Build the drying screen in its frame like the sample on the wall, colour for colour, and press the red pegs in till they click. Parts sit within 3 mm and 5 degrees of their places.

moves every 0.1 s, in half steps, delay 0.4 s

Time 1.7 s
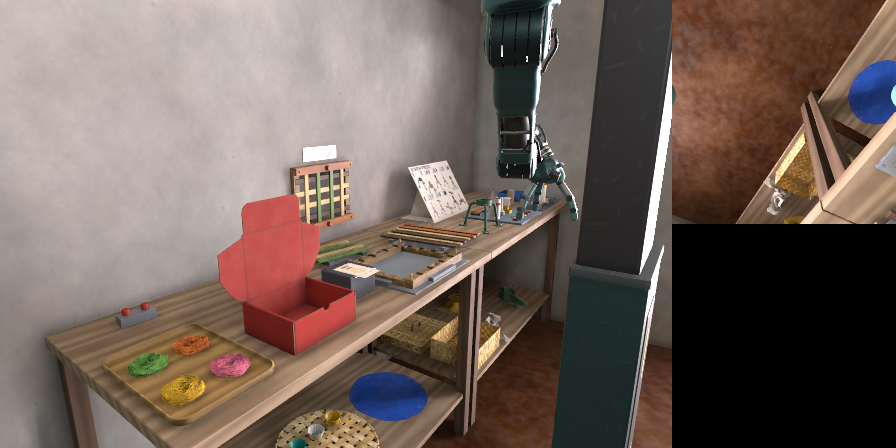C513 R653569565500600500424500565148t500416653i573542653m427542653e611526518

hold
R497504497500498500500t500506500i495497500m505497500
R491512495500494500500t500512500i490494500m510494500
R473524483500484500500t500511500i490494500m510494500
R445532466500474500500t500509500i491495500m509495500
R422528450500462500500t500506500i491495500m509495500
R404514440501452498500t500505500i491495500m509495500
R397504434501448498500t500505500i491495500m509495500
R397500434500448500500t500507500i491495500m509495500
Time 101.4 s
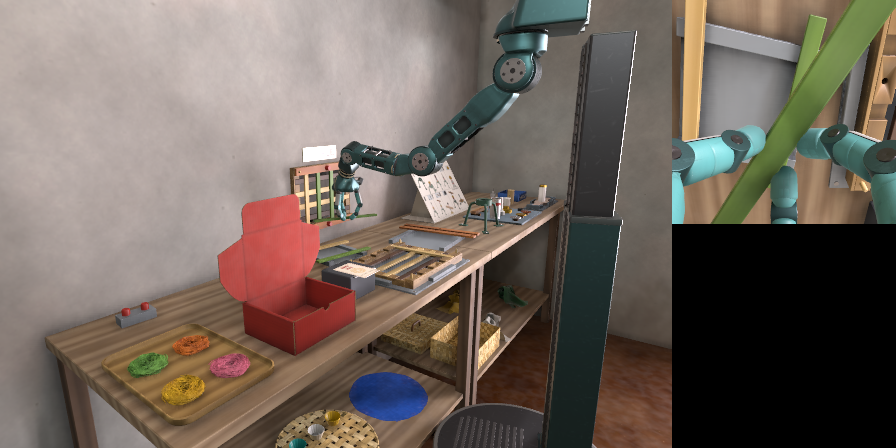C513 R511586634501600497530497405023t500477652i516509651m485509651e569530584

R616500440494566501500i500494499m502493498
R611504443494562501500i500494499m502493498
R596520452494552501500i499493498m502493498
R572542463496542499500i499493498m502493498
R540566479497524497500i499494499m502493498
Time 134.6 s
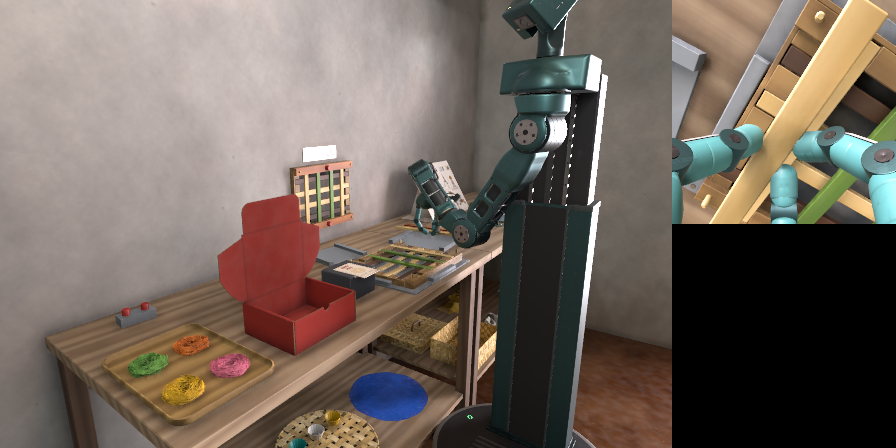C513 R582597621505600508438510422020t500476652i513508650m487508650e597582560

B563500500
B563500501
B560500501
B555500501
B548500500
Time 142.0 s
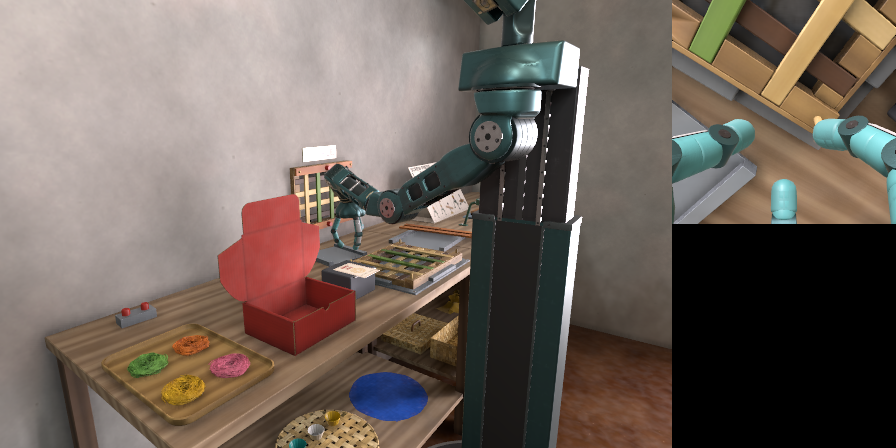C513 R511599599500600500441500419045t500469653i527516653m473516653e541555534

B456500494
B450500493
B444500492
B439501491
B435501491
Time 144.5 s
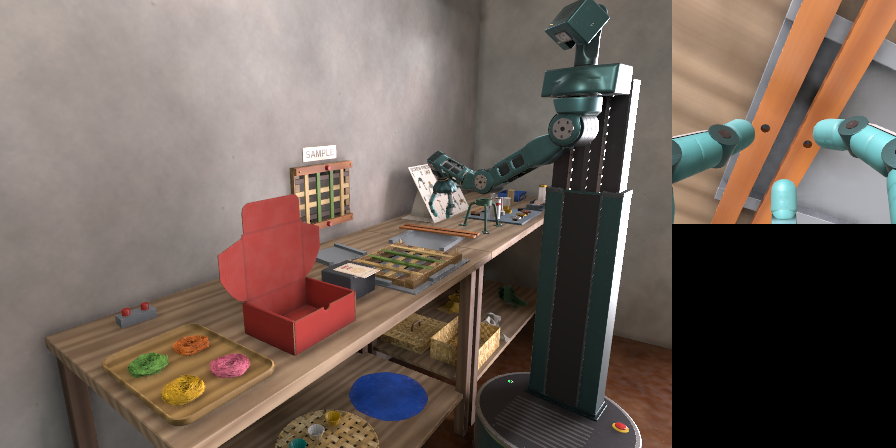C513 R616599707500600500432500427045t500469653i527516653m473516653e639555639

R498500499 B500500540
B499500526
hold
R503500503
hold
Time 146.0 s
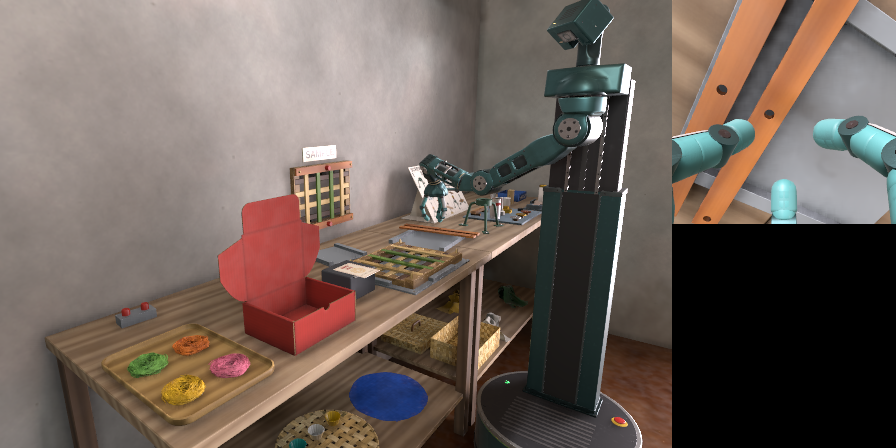C513 R604603698500600500441500419045t500469653i527516653m473516653e634556633

R500520500
R500510500
hold
hold
Rt500503500i497499500m503498500
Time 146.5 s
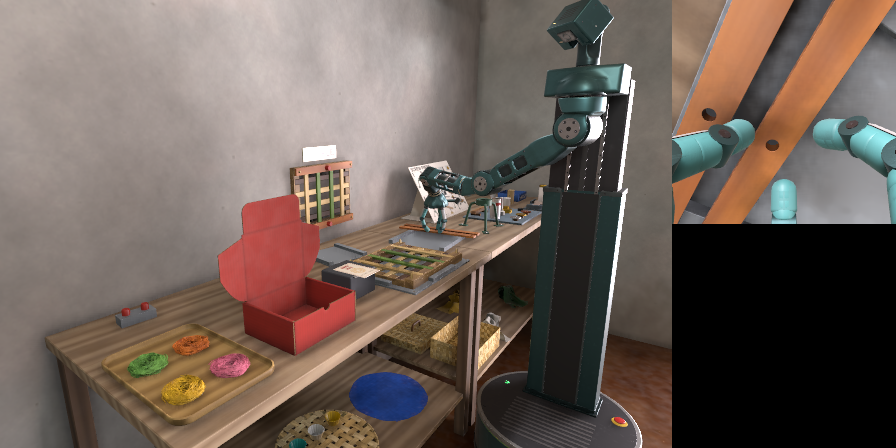C513 R605615699500600500441500419045t500469653i527516653m473516653e635556633

Rt500509500i493496500m508496500
Rt500502499i498499499m502499499
Rt500504498i494497498m506497498
Rt500507497i491495496m509495496
Rt500509497i490494496m510494496
Rt500510497i492495497
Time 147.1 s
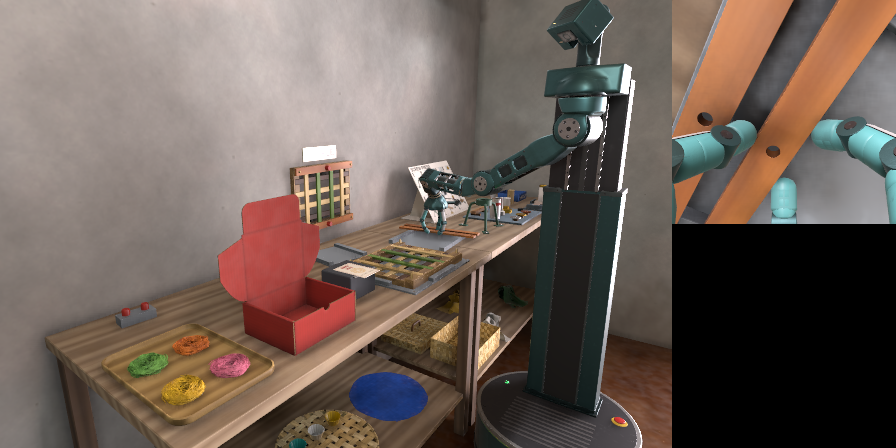C513 R605616699500600500441500419039t500472653i524514653m476514653e635556633

Rt500512496i495496498m505496498
Rt500510496i493496497m507496497
R500494500
R500486500
R500478500
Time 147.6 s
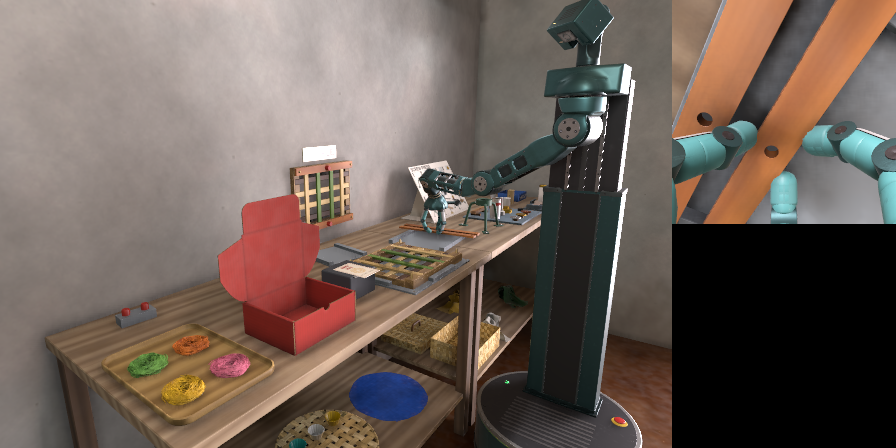C513 R605616699500600500441500419032t500471652i519511651m481511651e635556633

R501474498
R501476498
R500482500
R500490500
hold
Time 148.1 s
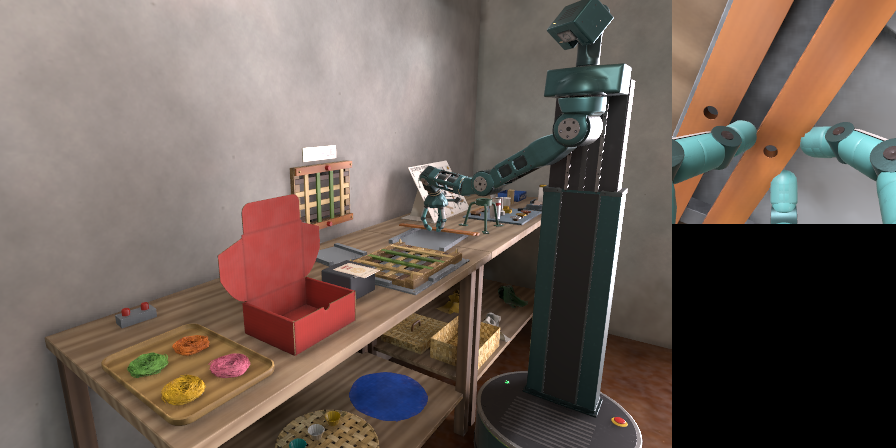C513 R605612699500600500441500419031t500471652i518511650m482511650e635556633

hold
R498490493500498500500
R497480482500494500500
R490468456500484500500
R484462428500474500500
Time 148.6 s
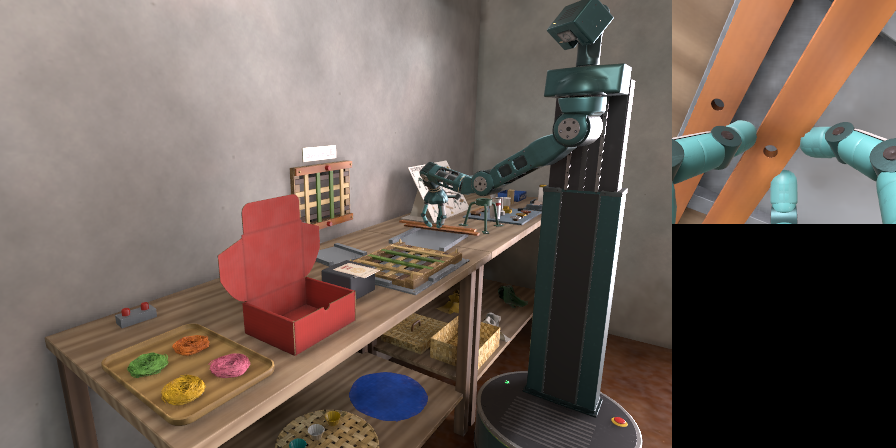C513 R605609699500600500441500419031t500471652i518511650m482511650e635556633

R479472403500464500500
R477486386500458500500
R475496379498456499500
R475500379498454499500
R474502380498454499500
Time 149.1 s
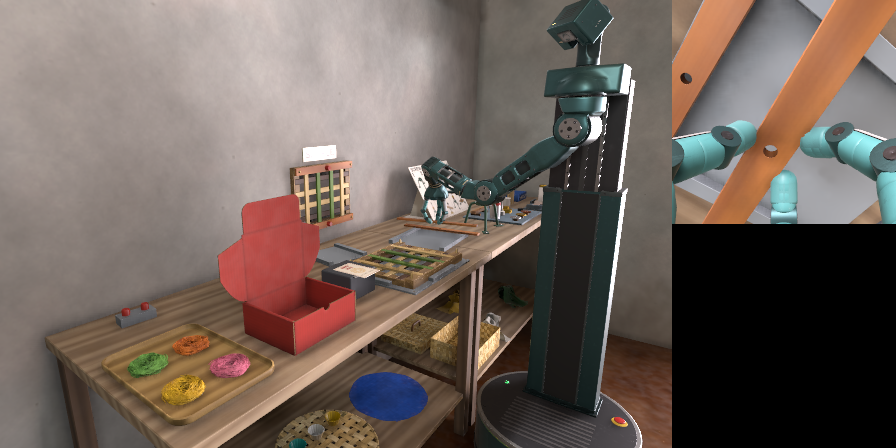C513 R601602685500600500457500410031t500471652i518511650m482510650e636567623

R474502380498456499500
R474500380498456499500
R475500379497456500500
R474500380499456502500
R474500380499456502500
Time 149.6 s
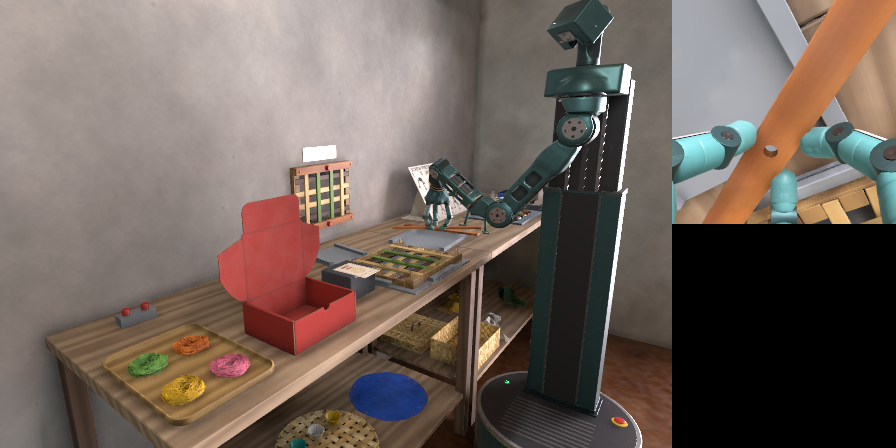C513 R596601656500600501493501400031t500471652i518510650m482510650e639579607

R474500380498454499500
R474500380498456499500
R474500380497456500500
R475500382497456500500
R476500387499458502500
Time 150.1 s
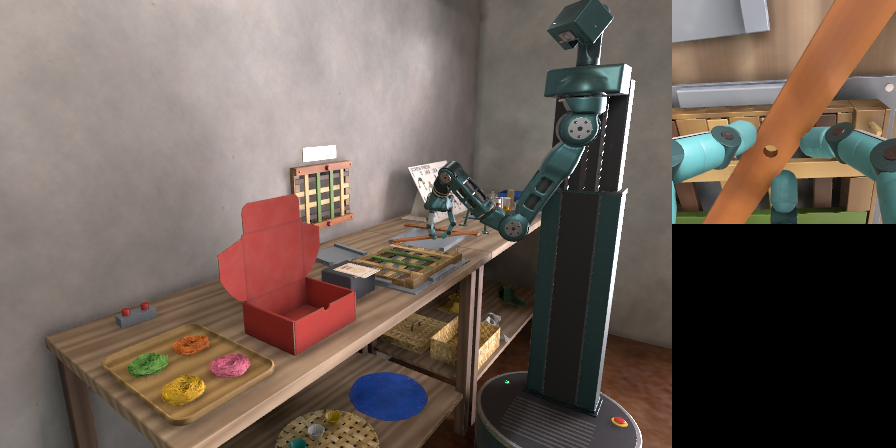C513 R589601623500600501534501406031t500471652i518510650m482510650e643586591

R478500397500462500500
R484500422498470499500
R488502449497480500500
R495508475
R499514492
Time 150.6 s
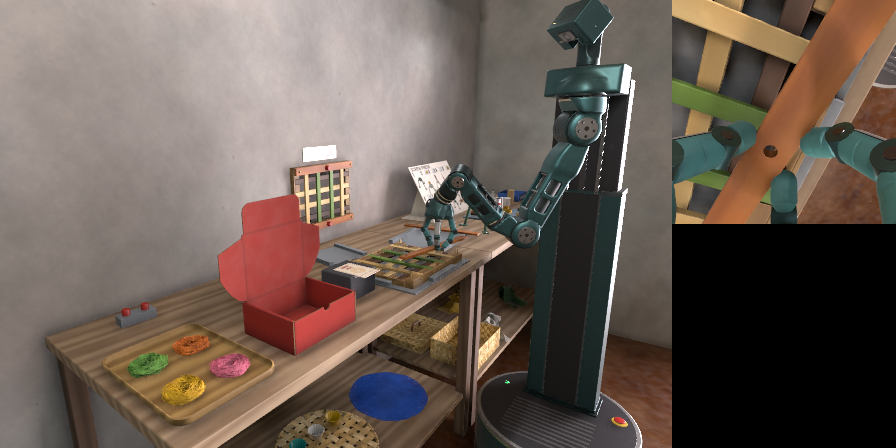C513 R583601592500600501568501427031t500471652i518510650m482510650e644588578

R500516500
R500514500
hold
R500502500500498500500
hold
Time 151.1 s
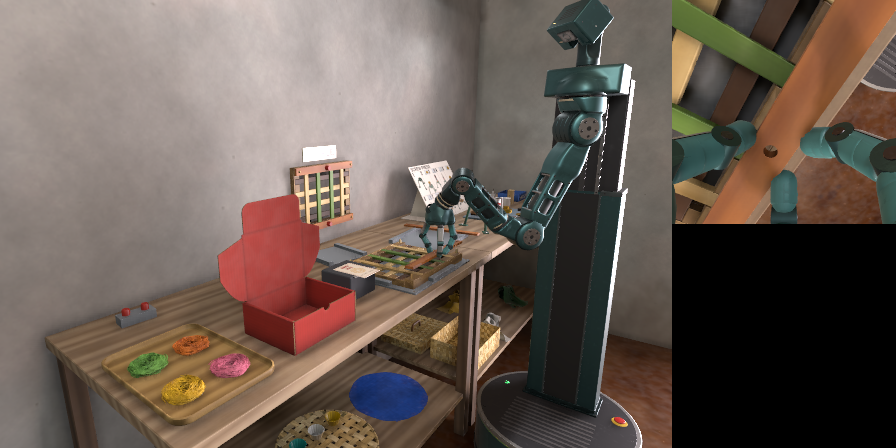C513 R581604582500600500576500436031t500471652i518510650m482510650e645588574

hold
hold
R500504500503502503500
R502508501505502504500
R503510500
R501510498500500503500
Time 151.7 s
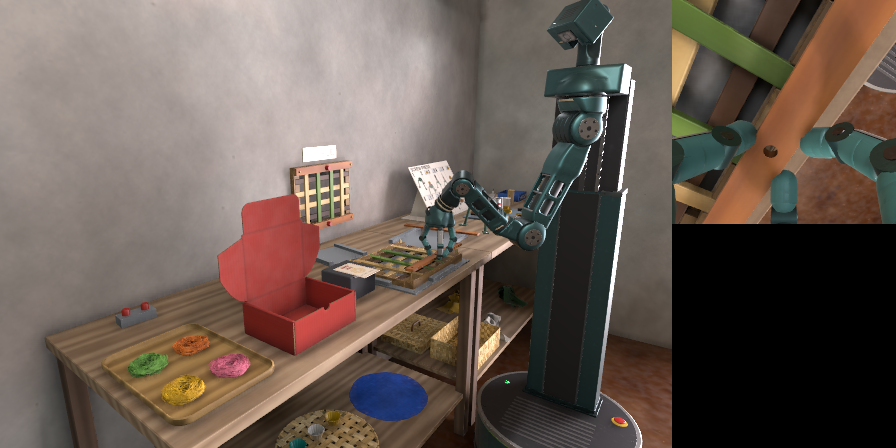C513 R581605582500600500577500436031t500471652i518510650m482510650e646588574

R500510500
R500510500
R500512500
R500512500
R500510500
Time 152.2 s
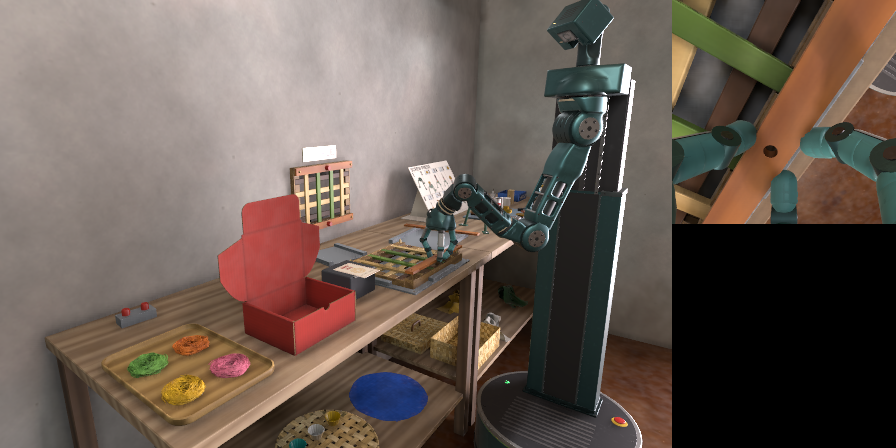C513 R581608582498600502576503436031t500471652i518510650m482510650e649589574

R500510500
R500508500
R500504500
hold
R500500500
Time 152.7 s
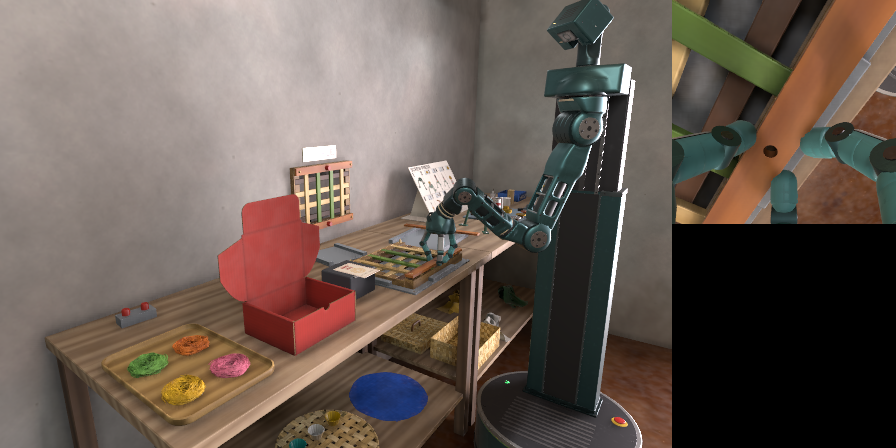C513 R581611582498600502576503436031t500471652i518510650m482510650e650590574

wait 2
Rt500510497i495497498m505497498
Rt500507498i499500500m500500499
Rt500501500i506503502m494503502
Rt500499500i508505502m492505502
Ri509505502m492505502
Ri508504502m494504502
Ri503502501m498501501
Ri501500500
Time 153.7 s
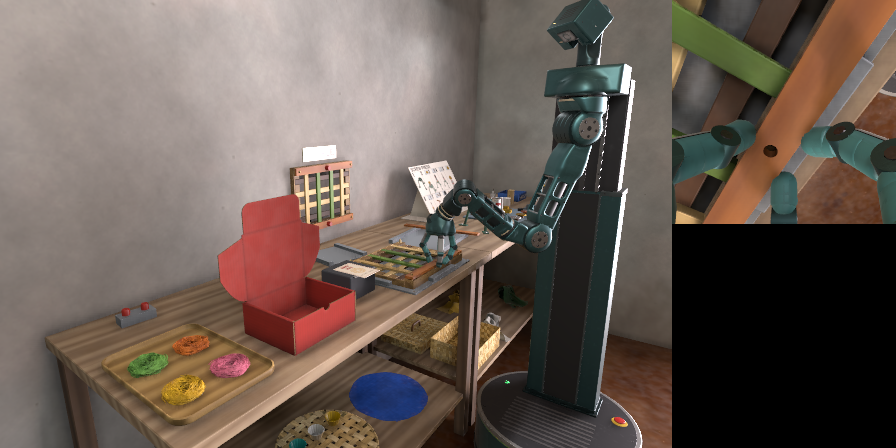C513 R581611582498600502576503436037t500470653i521512651m478513651e651590574

Ri499499500
hold
R500496500
R500488500
R502472504
R504446514500504500500
R506422533500512500500
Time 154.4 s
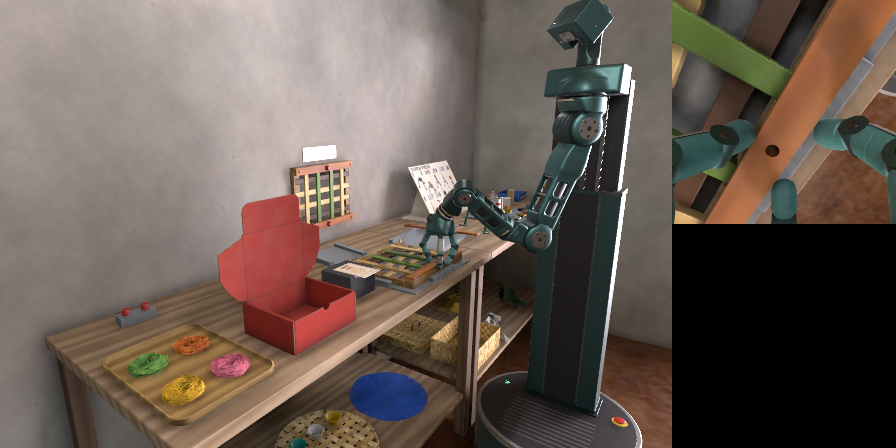C513 R581611582498600502576503436045t500469653i527516653m473516653e651590574

R511406566502522501500
R510398598503528505500
R500392629510532513500
R498398648516536515500
R509422647514538511500
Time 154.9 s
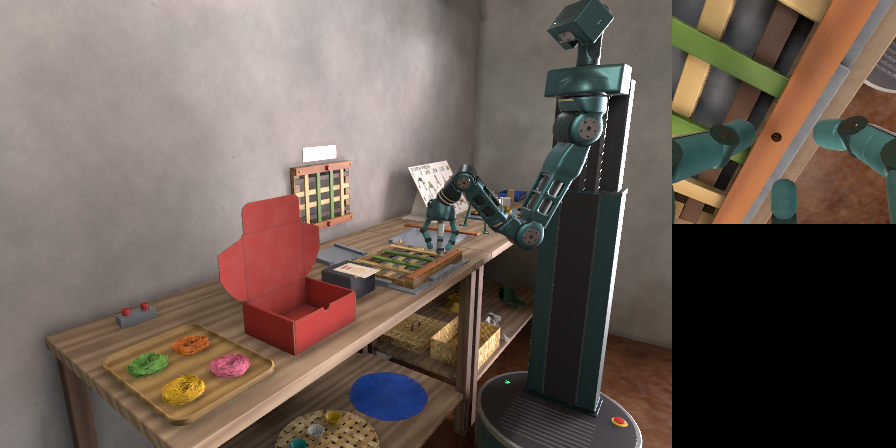C513 R582598587497600502572504431045t500469653i527515653m473516653e645588575

R525454637506540505500
R537484626500540500500
R545500616495542496500
R546506612493542496500
R545508609493542496500
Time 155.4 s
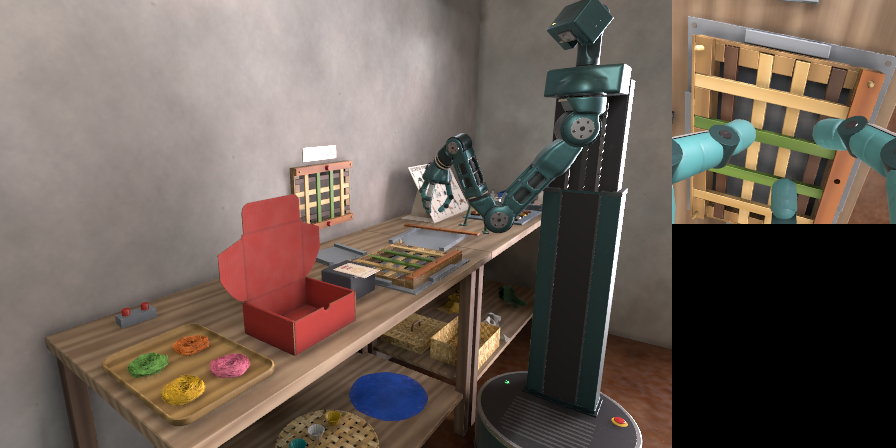C513 R584573627489599513543516411045t500469653i527515653m473516653e628576593

R543510605493542496500
R543508602491544498500
R542506601491544498500
R539504604491542498500
R537504607493542499500
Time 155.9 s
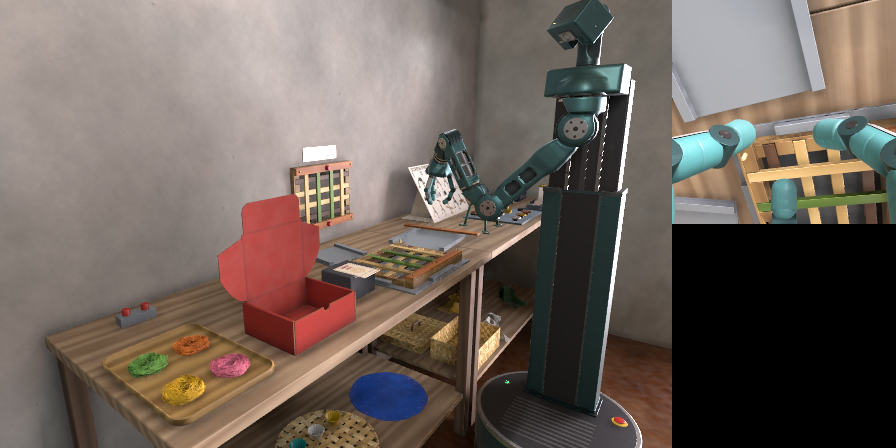C513 R596574657497600508506508400045t500469653i527515653m473516653e631571611

R535502609496542499500
R533502612498542499500
R528500611502540501500
R523498599502534501500
R518498576502526501500
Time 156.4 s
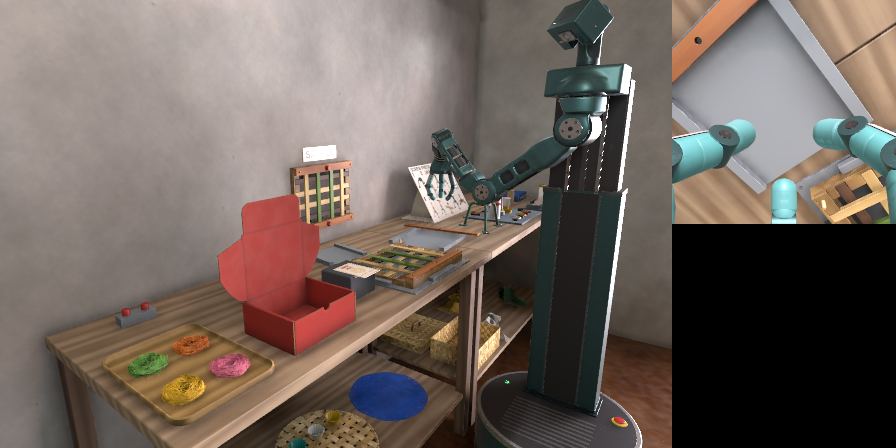C513 R606575682500600500470500405045t500469653i527515653m473516653e633562626

R510498544503514500500
R505500519503506500500
R499500504
hold
hold
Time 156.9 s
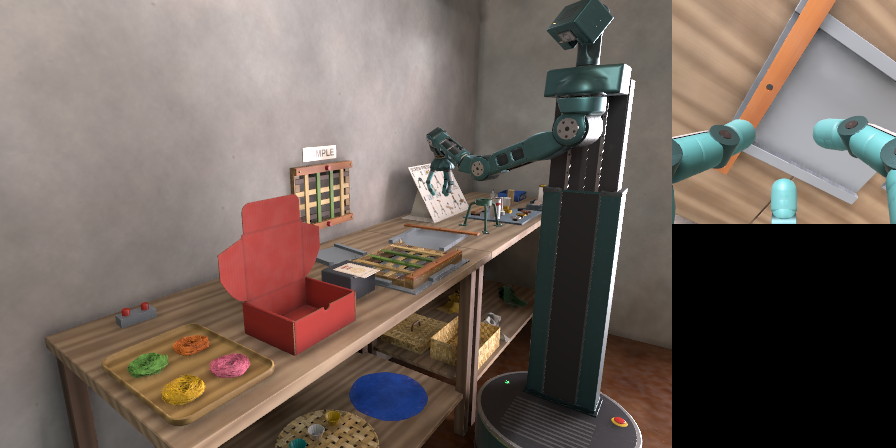C513 R612576708500600499442499419045t500469653i527515653m473516653e635544642

R500500500
R500502500
R500510500e500510500
R500524500e500526500
R500540500e500540500
R500550500e501546498
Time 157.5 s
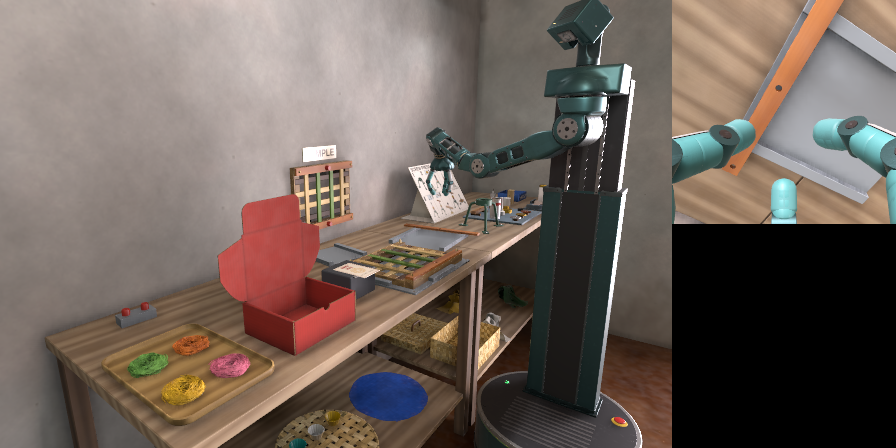C513 R612575709500600500441500419045t500469653i527515653m473516653e635542643

R500552500e501546498
R500546500e501544498
R500540500e500542500
R500540500e500544500
R501542498e500544500
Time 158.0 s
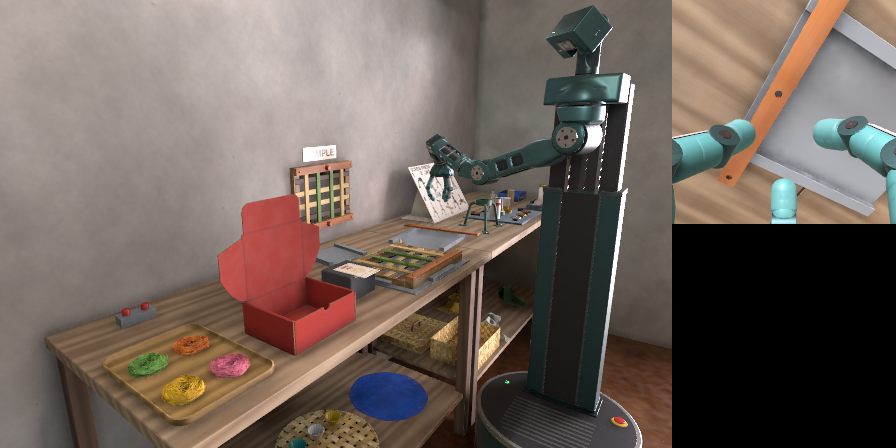C513 R612585709500600500441500419045t500469653i527515653m473516653e636552643

R501542498e500542500
R500538500e500540500
R500540500e500540500
R500534500e499538502
R500522500e499530502
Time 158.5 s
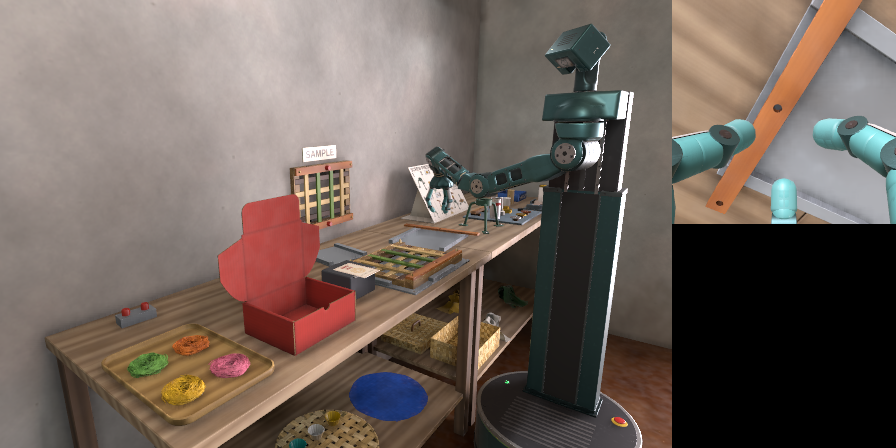C513 R612596709500600500441500419045t500469653i527515653m473516653e636561643

hold
hold
hold
hold
hold
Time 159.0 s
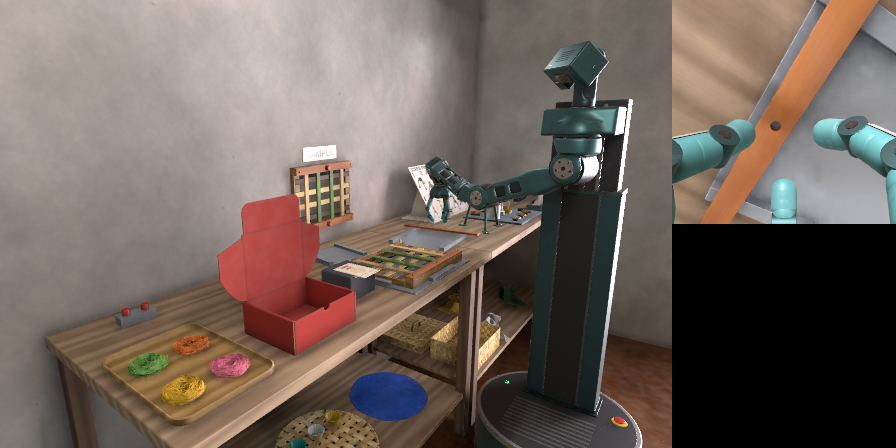C513 R612605709500600500441500419045t500469653i527515653m473516653e635571643

R497512500
R496524499
R496532499500502500500
R496534499
R498534499
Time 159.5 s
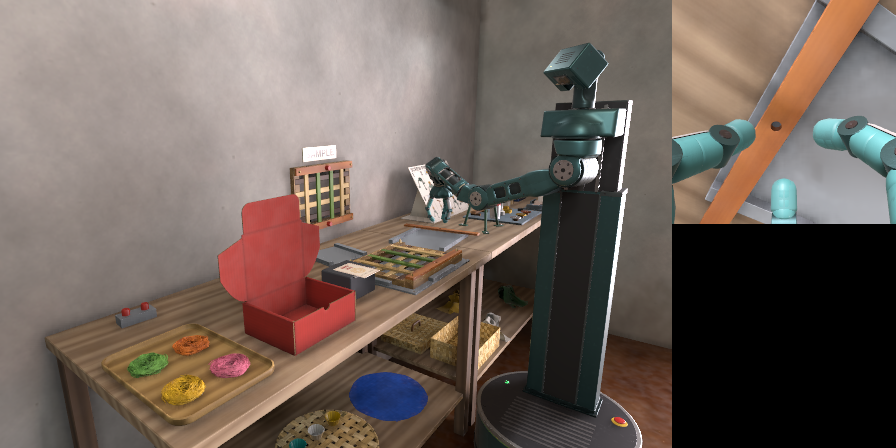C513 R612605709500600500441500419045t500469653i527515653m473516653e635571643

R500528500
R500520500
R500514500
R501508498
hold
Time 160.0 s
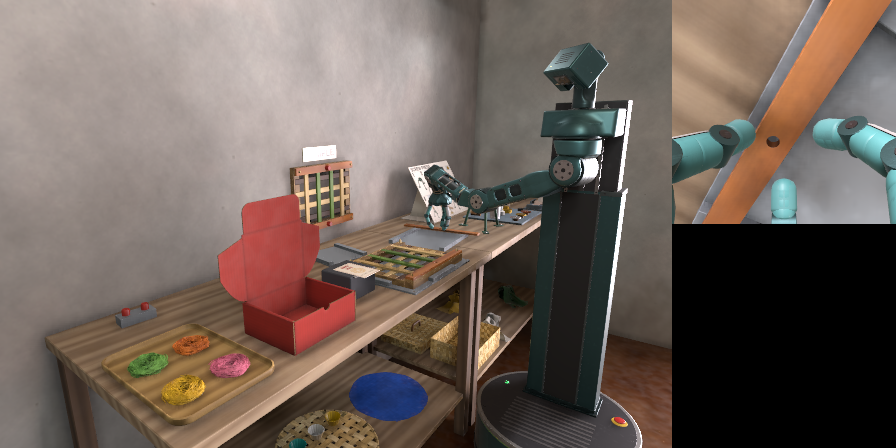C513 R611614709500600500440500420045t500469653i527515653m473516653e635574642

hold
Rt500503500i497498500m503498500
Rt500509500i495497500m505497500
Rt500505500m505497500
Rt500500499i499499500m506497500
Rt500499499m507496499
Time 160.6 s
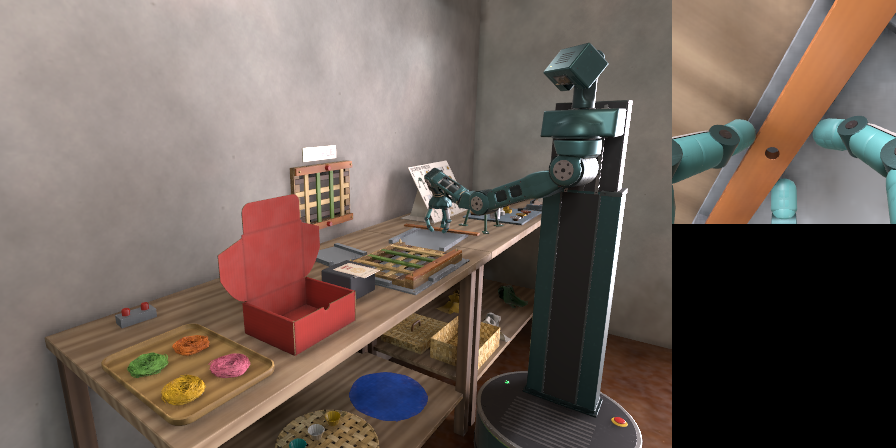C513 R612616709500600500440500420044t500470653i526515653m474515653e636575641

Rt500504499i497498499m503498499
Rt500509498i493496497m505497497
R500500500t500513497i489494496m507496496
Rt500513496i488493495m510494495
Ri490494496m509494496
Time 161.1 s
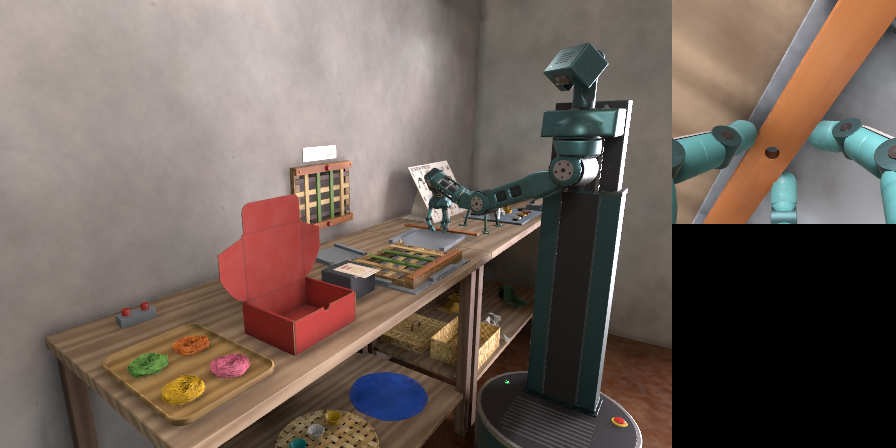C513 R612616709500600500440500420037t500470653i524514653m479512653e636575641

Ri492495496m508494496
R500494500i494495497m507495497
R500486500i494495497m506495497
R500478500t500513495i495495497m506494497
R500472500i495494497m505494497
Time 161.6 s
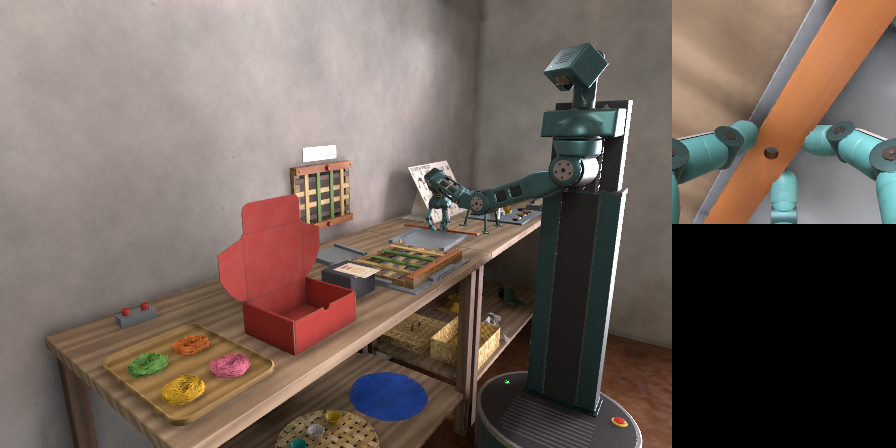C513 R612616709500600500440500420032t500472653i519511652m481511652e636575641

R500474500i495494497m505494497
R500480500i495494497m505493497
Ri496493498m504493498
Ri496493498m504493498
Ri496493498m504493498
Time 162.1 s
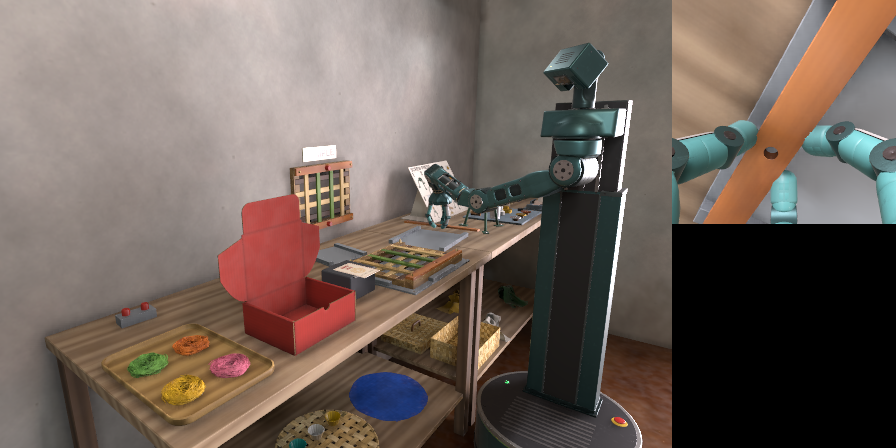C513 R612611709500600500440500420032t500472653i519511651m481511651e635573642

Ri496493497m504492497
R498498499i496493497m504492497
R495490493500496500500i497493498m503492498
R487480484500492500500t500514495i497493498m503492498
R468472461500480500500i497492498m503492498
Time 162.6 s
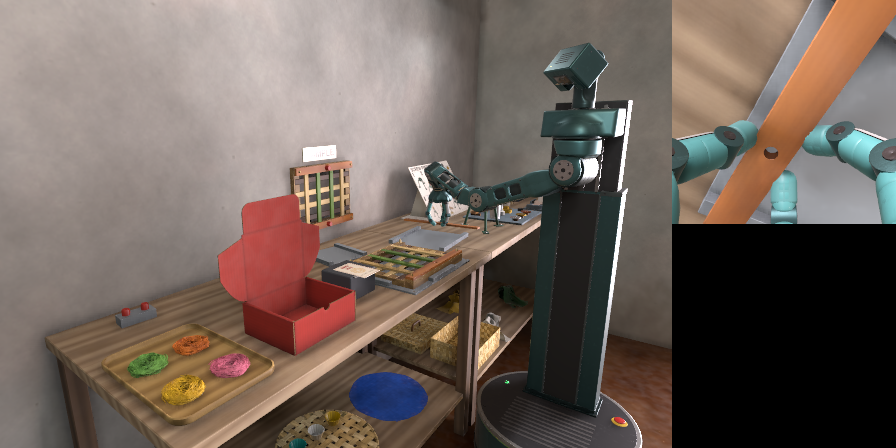C513 R611610709500600500440500420032t500472653i519511652m481511652e635573642

R447466436500470500500i497492498m503492498
R429476416500460500500i497492498m503492498
R421490404500454500500i497492498m503492498
R416498401500452500500i497492498m503492498
R416500401497452500500i497492497m503492497
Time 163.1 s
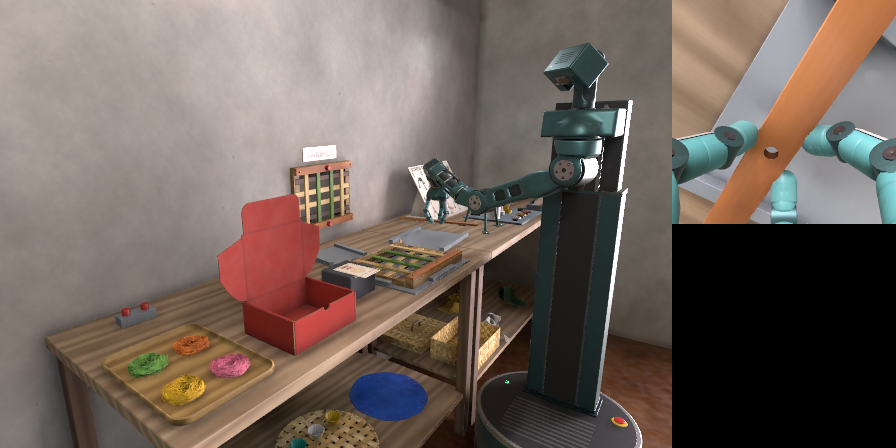C513 R605604701500600500452500412032t500472653i519511652m481511652e632576638

R416500401497452500500i497492497m503492497
R416500401499450502500i497492497m503492497
R416500401500452500500i498492498m503492498
R416498401500452500500i498492498m503492498
R416498401499452502500i498492498m503492498
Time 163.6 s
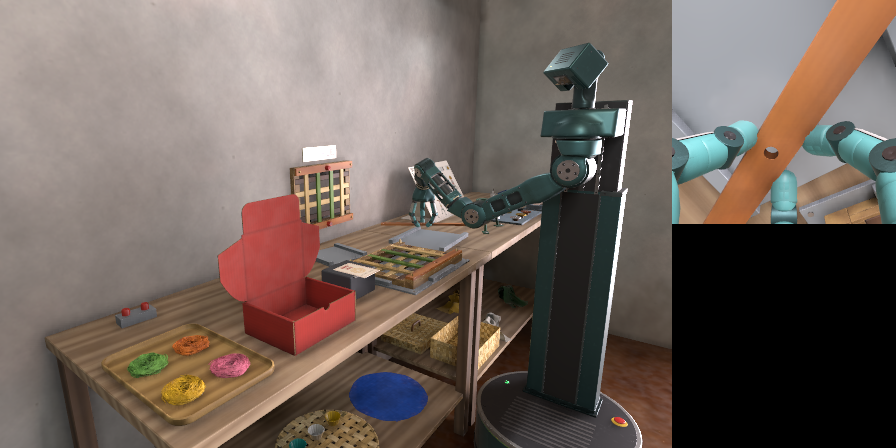C513 R585603677500600500490500401032t500472653i519511652m481511652e624583626

R417500402499452502500i498492498m503492497
R416500403499452502500i498492498m503492497
R416498403500452500500i498492498m503492497
R417498402500452500500i498492498m503492498
R422500408499456502500i498492498m503492498
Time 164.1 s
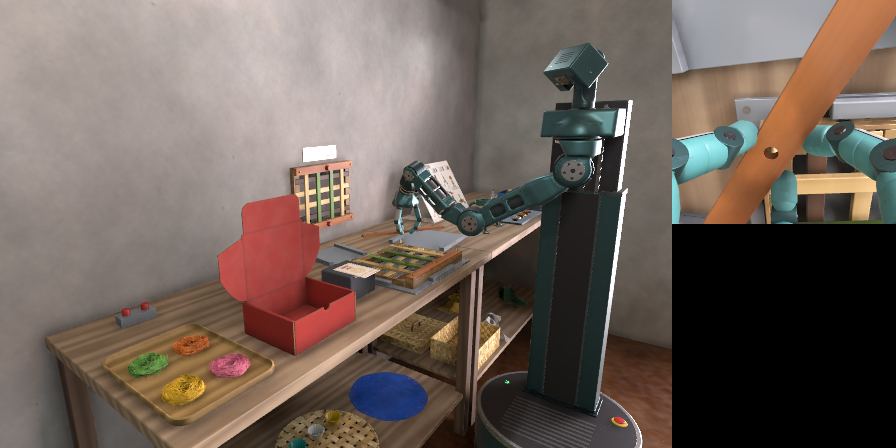C513 R560603648500600500539500408032t500472653i519511651m481511652e614586608

R438498427499464502500i498492498m503492498
R456500449499474502500i498492498m503492498
R477506474i498492498m503492498
R492514491499496502500i498492498m503492498
R498516499i498492498m503492497
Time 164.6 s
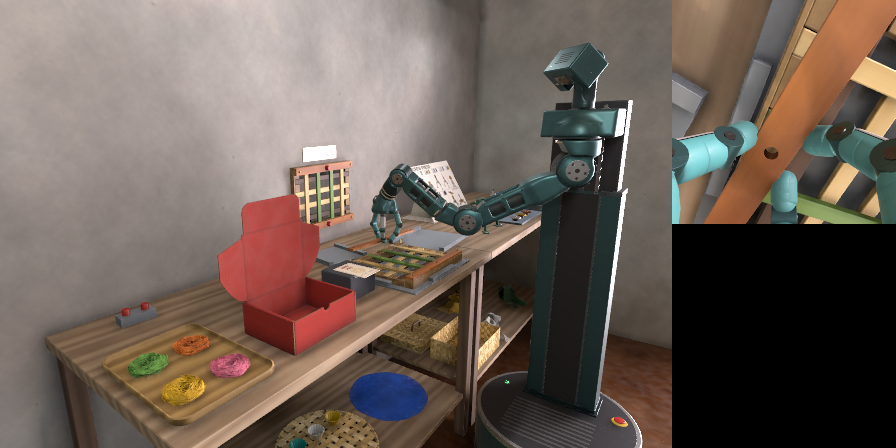C513 R540603623501600500573500431032t500472653i519511651m481511652e606580596

R502514501i498492498m503492497
R502508501i498492498m503492497
Ri498492498m503492498
Ri498492498m503492498
Ri498492498m503492498
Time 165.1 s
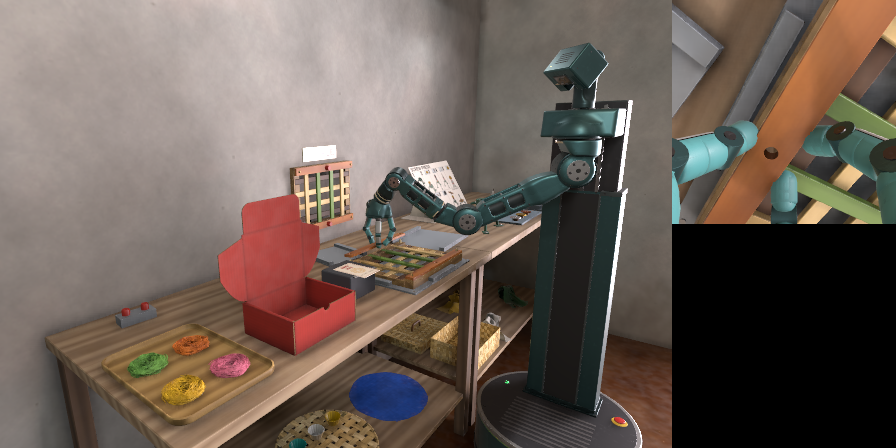C513 R537606619500600499577500436032t500472653i519511651m481511652e606581594

R500500500502500501500i498492498m503492498
R501502498505500504500i498492498m503492498
R501504498506500505500i498492498m503492498
R501506498i498492498m503492498
R500508500502500501500i498492498m503492497
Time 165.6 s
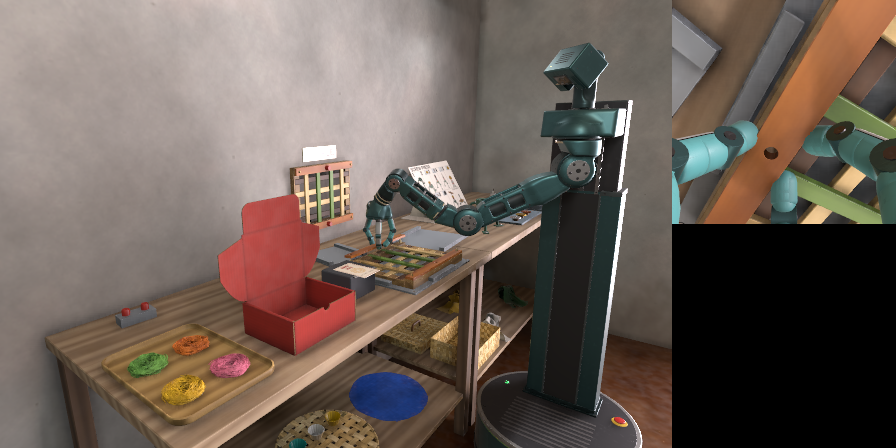C513 R537606620500600500577500436032t500472653i519511651m481511652e606581594

R500510500i498492498m503492497
R500510500i498492498m503492497
R500510500i498492498m503492498
R501512498i498492498m503492498
R501512498i498492498m503492498
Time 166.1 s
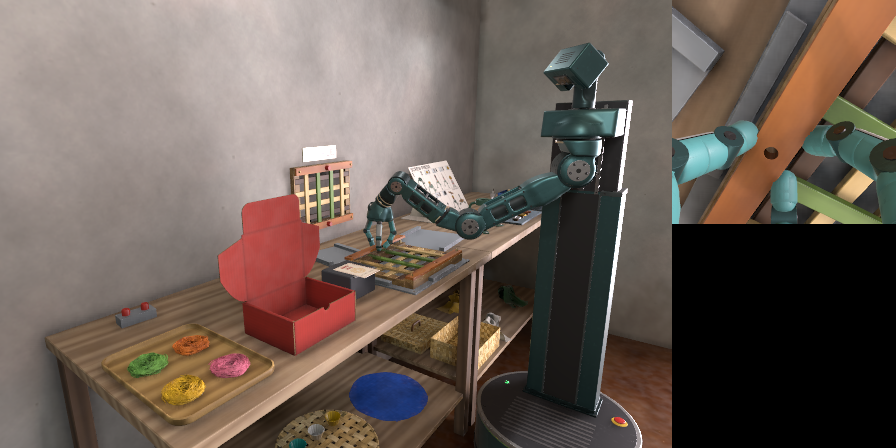C513 R537608620497600503577504436032t500472653i519511651m481511652e607584593

R500510500i498492498m503492498
R500506500i498492498m503492498
R500504500i498492498m503492498
Ri498492498m503492498
Ri498492498m502492498
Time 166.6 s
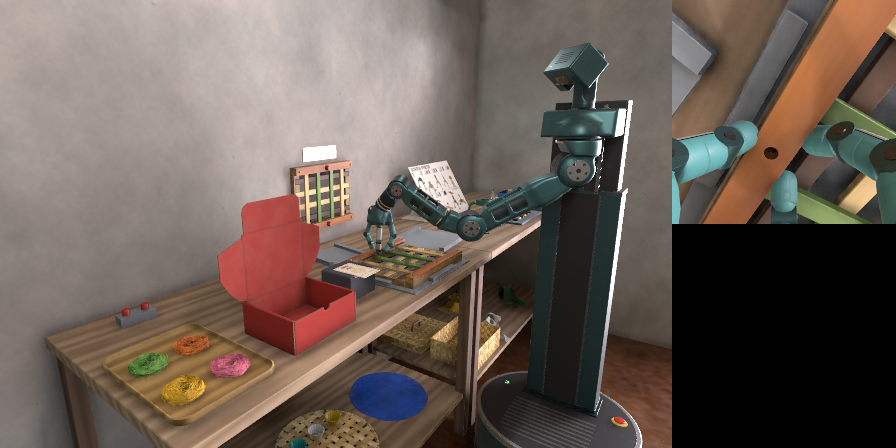C513 R537611619497600503577504436032t500472653i519511651m481511652e608585593

Ri498492498m502493498
Ri498492498m502493498
R500500500i498492498m502493498
Ri498492498m502492498
Ri498492498m503492498
Ri498492498m503492498
Ri497494499m503494499
R500502500t500507498i499496499m501497499
R500504500t500499500i500500499m500500499
Ri501501500m499501500
Rt500499499i502501500m498501500
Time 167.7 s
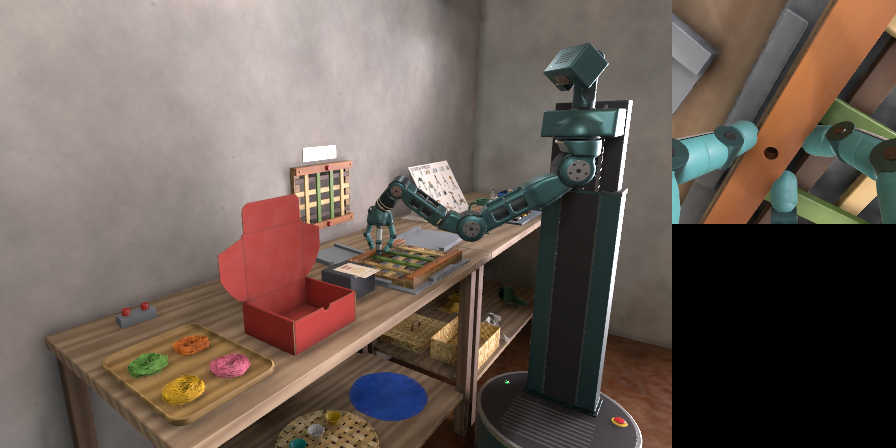C513 R537611619497600503577504436032t500472653i519511651m481511651e608585593

R500504500t500499500i503502501m497502501
Rt500497500i504502501m496502501
Rt500497500i505503501m495503501
Ri505503501m495503501
Rt500501499
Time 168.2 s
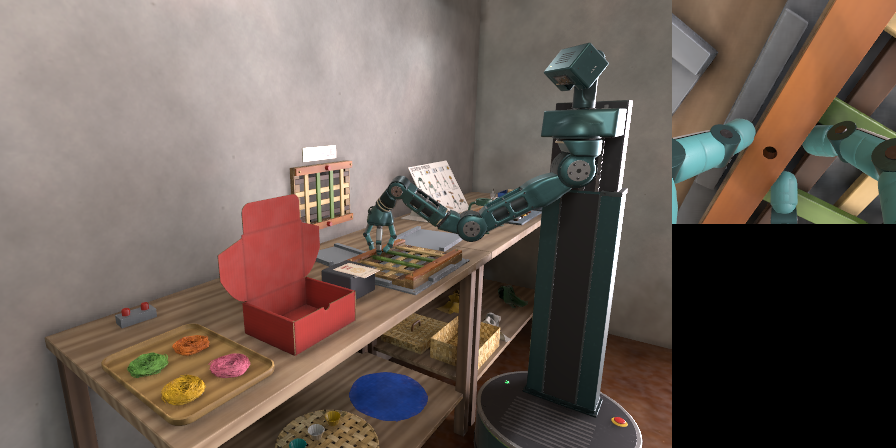C513 R537611619497600503577504436035t500469653i520512651m480511651e609586593

hold
Ri502501500
hold
hold
R500498500i502501501
R500492500
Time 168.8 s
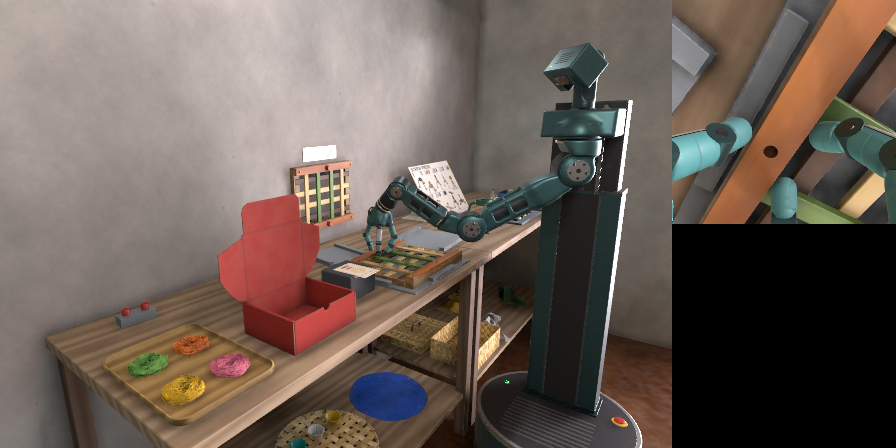C513 R537612619497600503577504436043t500467653i525514652m475515652e609586593

R500482500
R500460490500498500500
R502434476500496500500t500501500
R503428448502490501500t500506500i496498500m503498501
R506440417502486501500
R508464388500480500500t500506500i496498500m504498500
R509484375502478501500t500505500i496498500m504498500
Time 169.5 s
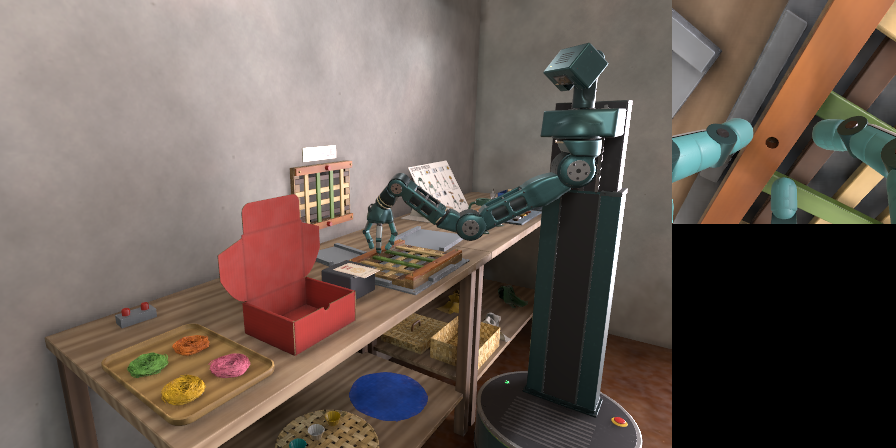C513 R537607619497600503577504436045t500468653i526515652m475515652e607584593

R510498371502476501500t500502499i498499499m502499499
R511502370500476500500t500505498i494497498m507496498
R509500368500478500500t500502500i498499500m501499500
R508500370500478500500t500502499i498499499m503498499
R510500371499476502500t500505499i495497498m505497498
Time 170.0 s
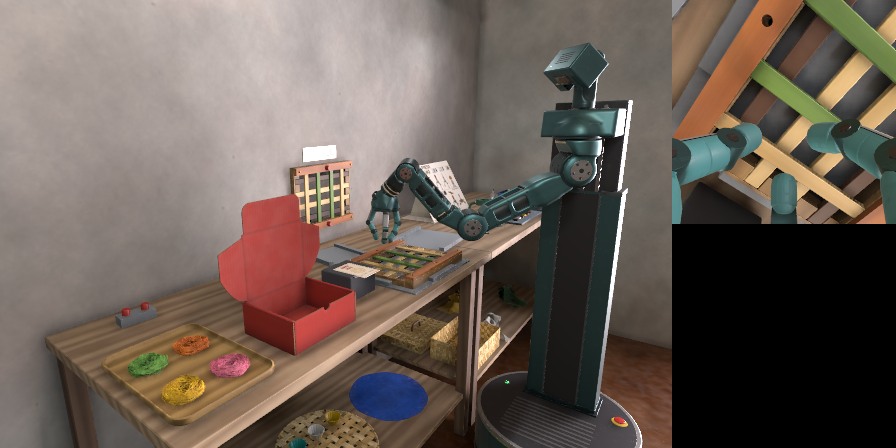C513 R538594595495600503585506448034t500475653i522513652m478513653e605583581

R510502371500476503500t500499501i500500501m499501501
R510500371500476503500
R509500368499476502500
R508500370499478502500
R508500370499478502500
